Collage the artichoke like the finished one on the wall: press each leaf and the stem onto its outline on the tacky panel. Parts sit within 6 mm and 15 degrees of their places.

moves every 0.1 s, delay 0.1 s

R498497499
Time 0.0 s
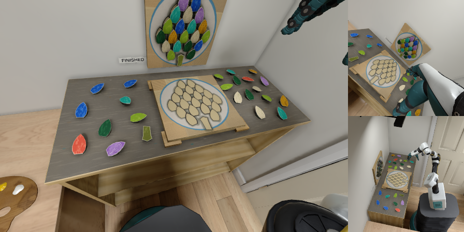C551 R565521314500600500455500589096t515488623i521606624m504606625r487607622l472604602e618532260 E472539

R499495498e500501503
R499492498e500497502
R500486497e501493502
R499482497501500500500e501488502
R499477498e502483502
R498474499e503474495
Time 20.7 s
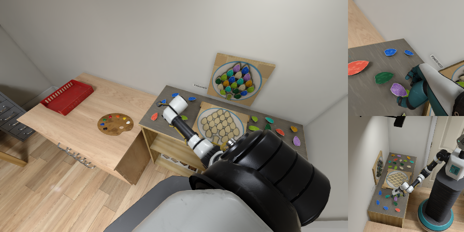C552 R500672389500600500509500600034t515513625i515580625m506544575r490540566l478539560e535626293 E460552

R497504498
R498505498500502500500
R499505499
R500505499
R500505499
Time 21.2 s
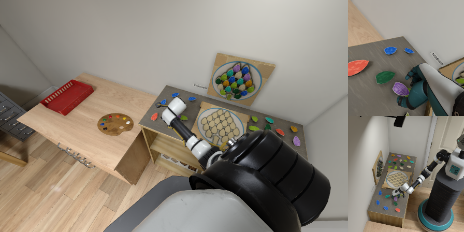C552 R500675389500600500512500599034t515513625i515580625m506544575r490540566l478539560e533626292 E460552

R500505499
R500505499
R499504499
R499505499
R499505499
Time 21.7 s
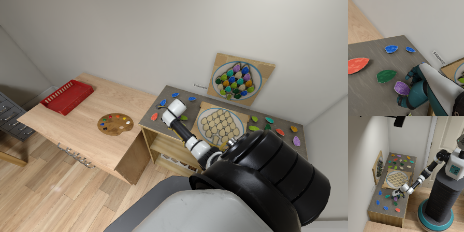C552 R500678389500600500512500599034t515513625i515580625m506544575r490540566l478539560e533626292 E460552

R500505499
R500504499
R500504499
R500503499
R499502499
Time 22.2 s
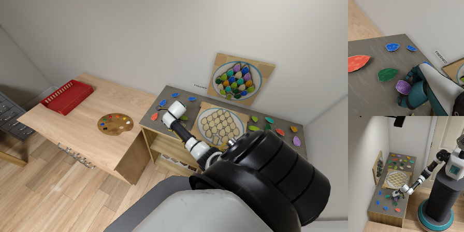C552 R500681389500600500512500599034t515513625i515580625m506544575r490540566l478539560e532627292 E460552

R499501499
R499501499
R499502499
R500498499i500501500
hold
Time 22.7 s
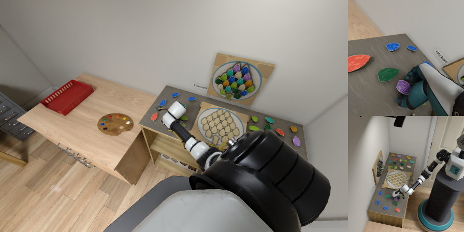C552 R500682389500600500512500599034t515513625i515580625m506544575r490540566l478539560e532627292 E460552

hold
hold
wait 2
R498499499
hold
R498499499
